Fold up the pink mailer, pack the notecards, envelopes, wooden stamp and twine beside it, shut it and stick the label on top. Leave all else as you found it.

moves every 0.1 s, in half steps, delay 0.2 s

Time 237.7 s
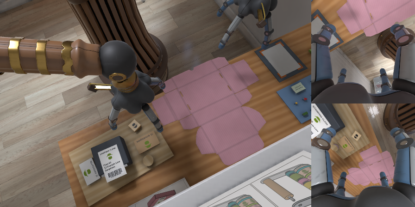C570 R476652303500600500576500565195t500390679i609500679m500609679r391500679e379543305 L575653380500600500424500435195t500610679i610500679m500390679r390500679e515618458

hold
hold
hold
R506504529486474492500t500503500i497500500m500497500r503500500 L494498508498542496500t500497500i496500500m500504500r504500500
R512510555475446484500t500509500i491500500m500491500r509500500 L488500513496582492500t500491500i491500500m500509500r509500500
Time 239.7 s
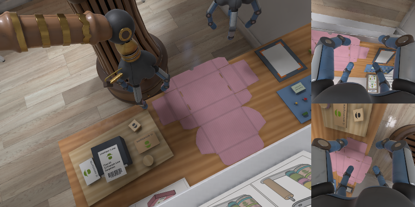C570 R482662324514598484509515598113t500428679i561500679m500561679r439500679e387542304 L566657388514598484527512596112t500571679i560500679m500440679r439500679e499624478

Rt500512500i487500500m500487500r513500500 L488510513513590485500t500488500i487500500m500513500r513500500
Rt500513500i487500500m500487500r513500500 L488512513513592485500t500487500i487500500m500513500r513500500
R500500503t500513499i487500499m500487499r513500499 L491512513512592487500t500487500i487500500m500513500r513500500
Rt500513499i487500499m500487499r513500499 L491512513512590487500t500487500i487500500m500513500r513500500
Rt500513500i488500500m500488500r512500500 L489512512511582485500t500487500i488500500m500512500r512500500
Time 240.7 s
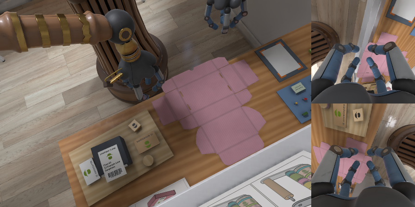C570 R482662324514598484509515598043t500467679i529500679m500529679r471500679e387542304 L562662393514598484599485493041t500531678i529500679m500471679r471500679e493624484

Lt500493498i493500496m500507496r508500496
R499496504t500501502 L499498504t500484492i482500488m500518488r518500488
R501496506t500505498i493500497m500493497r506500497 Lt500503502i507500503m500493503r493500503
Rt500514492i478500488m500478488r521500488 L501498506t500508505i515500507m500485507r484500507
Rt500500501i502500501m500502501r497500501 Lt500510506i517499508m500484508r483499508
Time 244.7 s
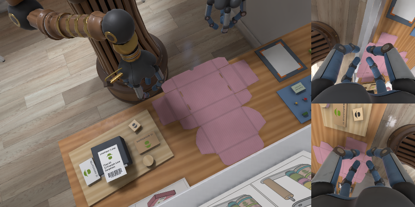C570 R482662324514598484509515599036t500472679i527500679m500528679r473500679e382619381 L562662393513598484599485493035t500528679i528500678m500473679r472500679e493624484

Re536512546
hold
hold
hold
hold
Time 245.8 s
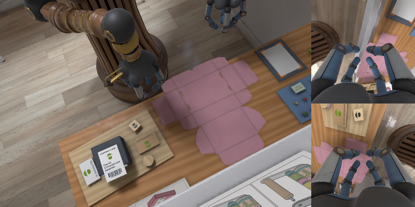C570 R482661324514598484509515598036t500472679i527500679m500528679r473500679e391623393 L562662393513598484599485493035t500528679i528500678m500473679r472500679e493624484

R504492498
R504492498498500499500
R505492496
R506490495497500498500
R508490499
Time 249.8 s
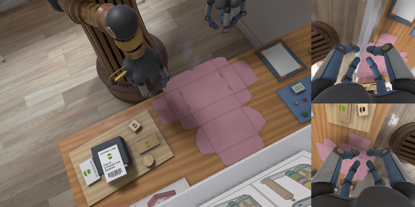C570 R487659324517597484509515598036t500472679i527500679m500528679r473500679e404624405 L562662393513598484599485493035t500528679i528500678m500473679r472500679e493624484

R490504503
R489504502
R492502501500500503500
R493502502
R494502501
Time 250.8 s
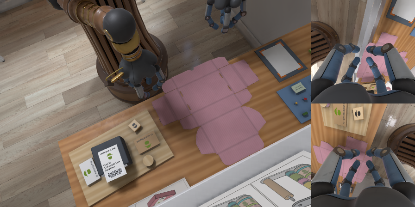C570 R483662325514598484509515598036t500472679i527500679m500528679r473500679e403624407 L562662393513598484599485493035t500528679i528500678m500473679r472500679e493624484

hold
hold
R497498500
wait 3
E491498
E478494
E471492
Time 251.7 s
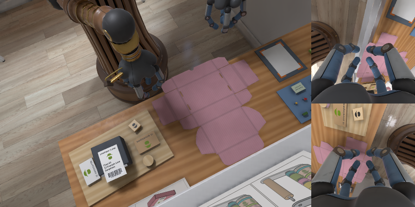C570 R482662325514598484509515598036t500472679i527500679m500528679r473500679e403624407 L562662393513598484599485493035t500528679i528500678m500473679r472500679e493624484

hold
hold
hold
hold
hold
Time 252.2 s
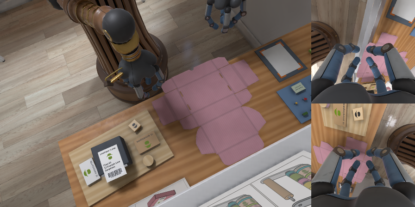C570 R482662325514598484509515598036t500472679i527500679m500528679r473500679e403624407 L562662393513598484599485493035t500528679i528500678m500473679r472500679e493624484

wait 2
B501501499
B505508492
R499500502 B511519481
B519531469
B526540460
B530547453
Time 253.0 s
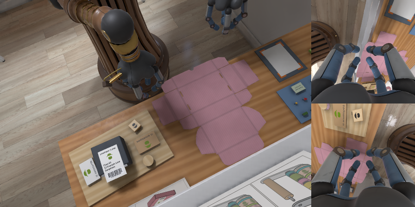C570 R481662324514598484512514598036t500472679i527500679m500528679r473500679e406624409 L563661390514598484598485490035t500528679i528500678m500473679r472500679e498624483

B532550450
B531549451
B528543455
B523536462
B517526473
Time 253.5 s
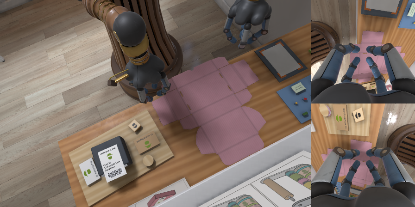C570 R487662320510598482529515595036t500472679i527500679m500528679r473500679e426624416 L579662371510598482595486474035t500528679i528500678m500473679r472500679e529624473

B509514485
hold
hold
hold
hold
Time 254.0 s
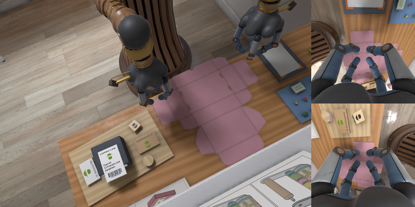C570 R488662317509598481537515592036t500472679i527500679m500528679r473500679e435624419 L584662360508598481593486465035t500528679i528500678m500473679r472500679e543624467

R504500499
hold
hold
hold
hold
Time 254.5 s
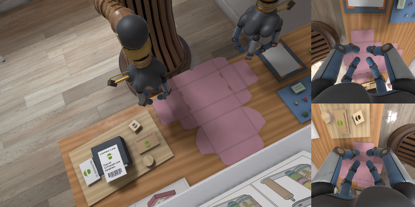C570 R488662317509598481537515592036t500472679i527500679m500528679r473500679e435624419 L583662360508598481593485466035t500528679i528500678m500473679r472500679e543624467

hold
R521520472504500501500 L519520472504500501500
R543542440507500504500 L541542440507500504500
R551550426507500504500 L551550424507500504500
R550548428507498504500 L549548425507500504500
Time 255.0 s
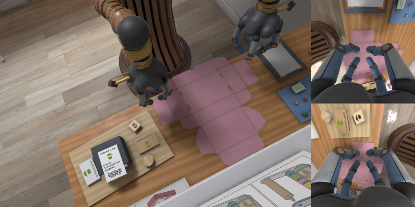C570 R489663315509598482537514592036t500472679i527500679m500528679r473500679e436624415 L584663358508598482593486465035t500528679i528500678m500473679r472500679e545624464

R549546432507498504500 L547544433505500503500
R546546437506500501500 L544544437505500503500
R540550446504500501500 L538552445504500501500
R531558458504500501500 L529558458502500500500
R518560476 L516560477
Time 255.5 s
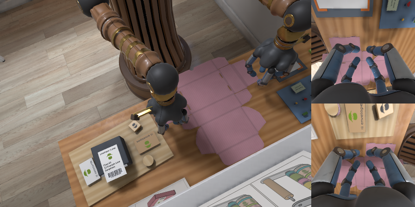C570 R503678295504599490536508593036t500472679i527500679m500528679r473500679e440618388 L598678338504599490593493465035t500528679i528500678m500473679r472500679e559618443

R506556493 L504554491498500500500
R500542502 L498540501
R497526503 L497524503
L499512504
R500504502
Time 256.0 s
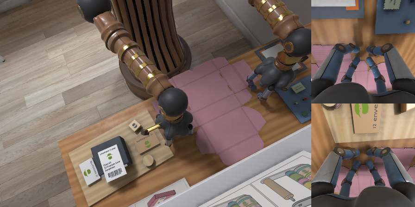C570 R507693289503600493536506593036t500472679i527500679m500528679r473500679e443614379 L602693332503600492593494464035t500528679i528500678m500473679r472500679e563615435

R500504502
Ri502500501
Rm501501501
R500506500 L500504500
R500508500i503501501m501502501 L500506500
Li500500501m500499501
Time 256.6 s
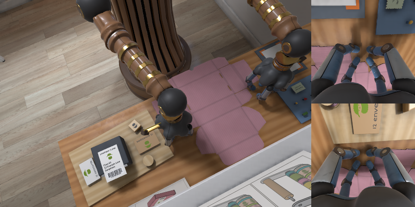C570 R507694289503600492536506593035t500472679i527500678m500527678r473500679e444614379 L602694332504600492593494465035t500528679i528500678m500473679r472500679e563615436

L500506500
Rm500502502
Ri502500502
R497508503 L498506501m500498501
R493504511i502500502 L493502511
R488500524i503500502 L488498524i501500501
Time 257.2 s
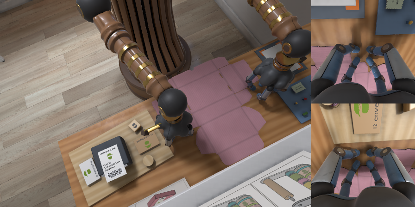C570 R507694289503600492536506593035t500472679i528500678m501527678r473500679e444614379 L602694332504600492593494465035t500528679i527500679m500473679r472500679e563615435

R482500539 L480498540
R477500552m501504502 L475498552500498500500
R474500556500498500500i504501502 L474500557i502500501m501498501
R475502554i504501501 L474500556i501500500
R482502543 L480500542
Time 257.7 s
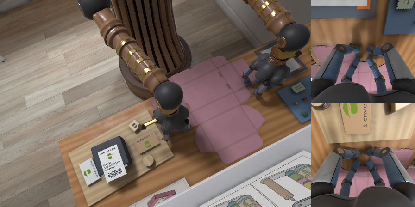C570 R504694295504600492536506593035t500472679i527499679m500527679r473500679e441617387 L599694339504600492594494465036t500528679i527500679m499472679r472500679e559618443

R487504530i502501500m501502500 L487502530
R492504515i501501500 L494502515
Rm501501500 L496502507m501499500
R499502504i501501500
hold
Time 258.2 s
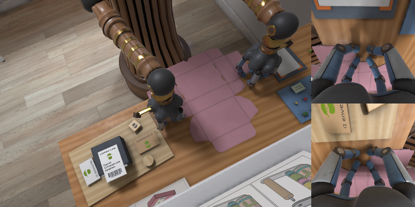C570 R500694305504600492535506593036t500472679i529500679m499528679r473500679e439621397 L594694348504600492594494465035t500528679i528500679m499473679r472500679e554621452

Rm502501500
Ri500501500 Li500499500m502498501
Re510500502
hold
Re513500505
Ri500500501
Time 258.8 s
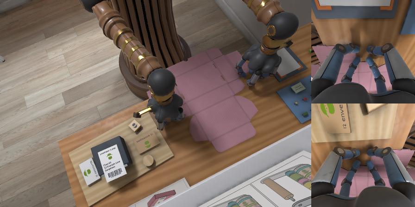C570 R500694305504600492535506593036t500472679i529501679m500528679r473500679e439621398 L594694349504600492594494465035t500528679i528500679m499473678r472500679e554621452

Re513500505 Lm502497501
Ri500500501m500501501
Re512500503
Lm502497502
Re513498505
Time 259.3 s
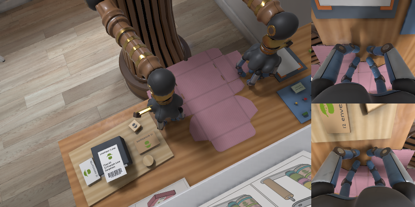C570 R500694305504600492535506594036t500472679i528500679m501528679r473500679e442621399 L594694349504600492594494465035t500528679i528500679m500473678r472500679e554621452

hold
Rm499500500e511500505 L500500502
hold
Ri501499500e513500505
Lm501497501
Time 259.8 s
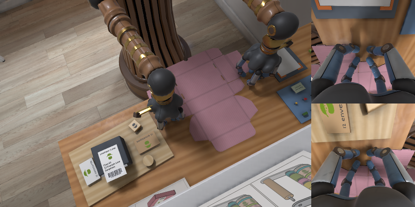C570 R500694305504600492535506593036t500472679i527501679m501528679r473500679e445621401 L594694349503600492594494465036t500528679i528500679m500472679r472500679e554621452

Re514498503
hold
Re514498503
hold
Re516498504
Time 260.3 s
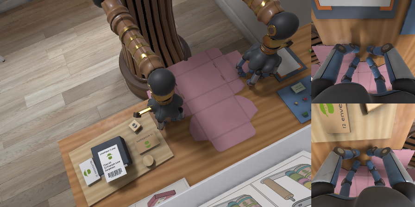C570 R500694305504600492535506594036t500472679i528499679m500528679r473500679e447621402 L594694349503600492594494465036t500528679i528500679m500472679r472500679e554621452

Rm500501501 Lt500501500i501500500m501496501r499500500
R501480506499504498500e508500510 L499482496t500507500i507500500m501490501r493500500
R503452513497510495500 L495458485t500512500i512500500m501482501r488500500
R504452542493522486500 L482454471500500500500t500515500i515500500m500484499r484500500
R498476576491536479500m500499499 L461474464502500500500m499491499
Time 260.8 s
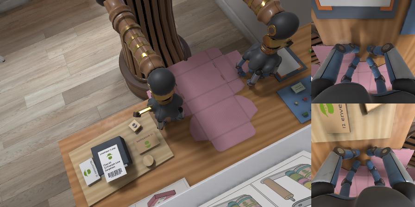C570 R500692305504600492536506593036t500472679i528499679m500528679r473500679e449621405 L594693348503600492594494465041t500530679i529500679m501469679r471500678e554621451

R497492598488546474500 L450488459504500501500m499497499
R498496602488548472500 L447494456m499500500
R498498602488548472500 L447496454503500503500
R502500605489548471500 L447496454
R503500610487550470500 L445496454501502502500
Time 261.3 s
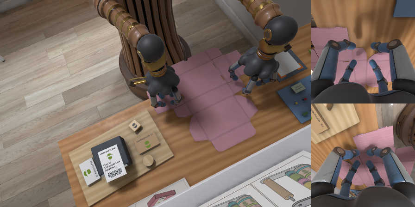C570 R501685324517596478566506575035t500472679i528500679m500527679r473500679e427625423 L584686338503600494594495466070t500545679i544500679m500455679r455500679e556619443

R502498612487550470500 L445498456501502502500
R502498612487550468500 L447498456503500503500
R505500606487548468500 L452500460
R512510595488546466500 L465512473
R521520585488542464500 L482526488
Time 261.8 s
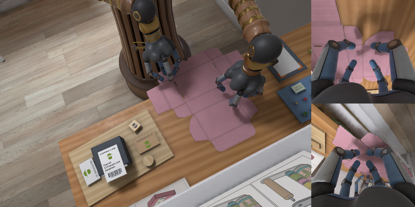C570 R502684352526586456593491537035t500472679i528500679m500527679r473500679e400619444 L569686326501600498594498465070t500545679i544500679m500455679r455500679e556614431

R528528571488538464500 L495522495
R533536553488532462500
R533540543488528464500 L500500502500500500500
R532540537491524467500
R529536532493520470500e531504516
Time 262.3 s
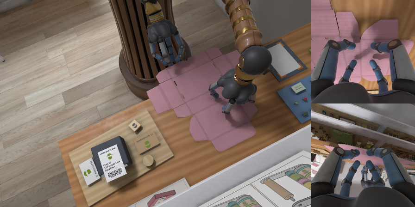C570 R508690371530571436593463502035t500472679i528500679m500527679r473500679e397613462 L564690321501600498594499465070t500545679i544500679m500455679r455500679e556612426

R521526524493514478500e519506498
R509512513496506489500
hold
hold
hold
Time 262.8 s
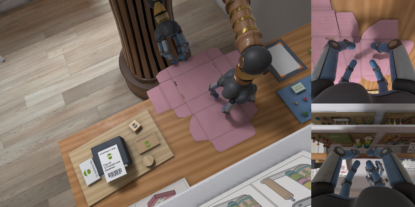C570 R515697377533559426581443491035t500472679i528500679m500527679r473500679e404613467 L564690321501600498594499465070t500545679i544500679m500455679r455500679e556612426

R509500481496500499500 L499508506
R520500461491500496500 L500518508
R525502448489500495500 L501522506
R525500446491500496500 L500516502
R525498448495500497500 L498508501
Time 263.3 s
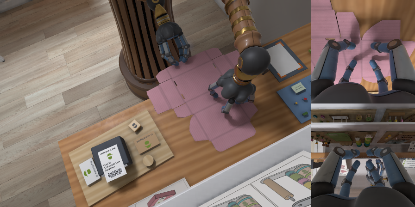C570 R517697373534556424581441493035t500472679i528500679m500527679r473500679e406615464 L564692322501600498594499465070t500545679i544500679m500455679r455500679e556613427

R522500452496500499500
R520500451496500499500 L500508502
R519494455 Li501500501m500500501
R512466474
R506440491i499501500
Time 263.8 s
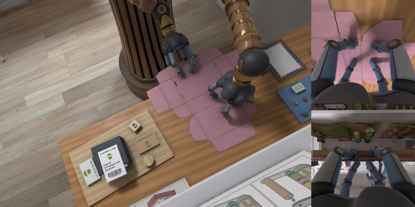C570 R523697358535550421579439497035t500472679i528500679m500527679r473500679e413619455 L564694322501600499594499465070t500545679i544500678m500455678r455500679e556612426

R503428495
R506428485
R510430474506500501500
R514434466513500505500i498501499
R520440458517500508500
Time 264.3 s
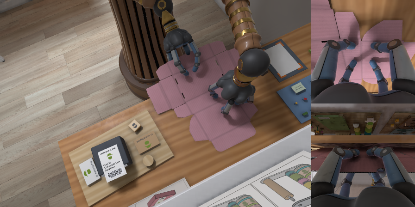C570 R525683353536550421579439497036t500471679i529500680m500527679r473500679e412619456 L564693322500600499594499465070t500545679i545500678m500455678r455500679e556612426

R524446452519500509500t500502499
R527452449519500509500
R530458443519500509500
R531468438519500509500t500502499i497502498 Lm500499501
R529476439517500508500 Lm500499502
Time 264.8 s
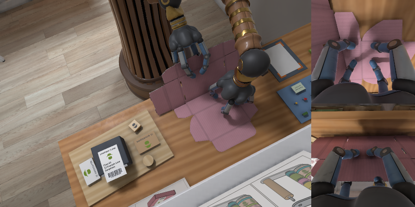C570 R530669342532564430583445488036t500472679i529499679m500527679r473500679e419622446 L564694322500600499594500465069t500545679i545500678m500456678r455500679e556612426

R517486463511500507500
R502496490501500502500t500499500i497503498
R485506527493502496500t500499501i497504499 Li501500501
R473516553485502492500 Lm500498501
R470528565480500491500
